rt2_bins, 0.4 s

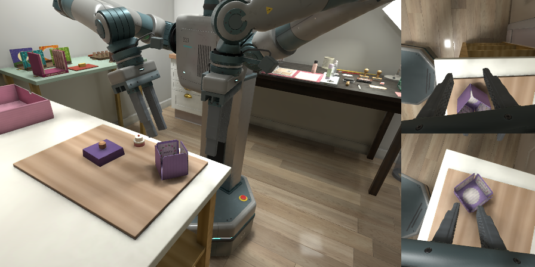R 514 214 119, -11 36 -93, 95 31 1, 35. L 471 377 126, 3 -2 -100, 95 31 3, 60. Camera 861 654 404, -68 -57 -47, -66 75 4

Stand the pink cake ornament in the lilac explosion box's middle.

0 118 76 125 81 113 130 162 115 170 128 130 132 128 135
